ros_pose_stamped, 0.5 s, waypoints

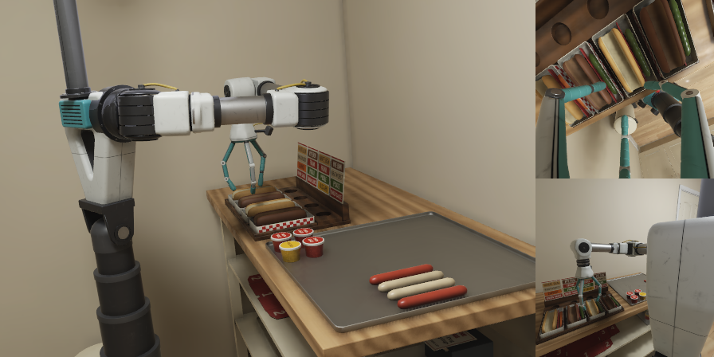R 439 -72 105, 0 0 -100, -100 -2 0, 83, tips 0 -47 199, 42 24 199, -42 24 199. Base. Camera -625 -1296 504, 67 71 -23, 71 -70 -10
pose: {position: {x: 0.4388, y: -0.0715, z: 0.1055}, orientation: {x: -0.714, y: 0.700, z: 0.000, w: 0.002}}
gripper: {position: 0.0829}
thumb: {thumb_x: 0.0000, thumb_y: -0.0475, thumb_z: 0.1990}
index: {index_x: 0.0417, index_y: 0.0242, index_z: 0.1992}
middle: {middle_x: -0.0416, middle_y: 0.0239, middle_z: 0.1995}
base: {forward: 0.0000, left: 0.0000, turn_left: 0.000}

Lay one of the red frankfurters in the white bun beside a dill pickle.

pose: {position: {x: 0.4324, y: -0.0949, z: 0.1154}, orientation: {x: -0.714, y: 0.700, z: 0.001, w: 0.000}}
gripper: {position: 0.0604}
thumb: {thumb_x: 0.0000, thumb_y: -0.0353, thumb_z: 0.1990}
index: {index_x: 0.0312, index_y: 0.0179, index_z: 0.1992}
middle: {middle_x: -0.0310, middle_y: 0.0176, middle_z: 0.1995}
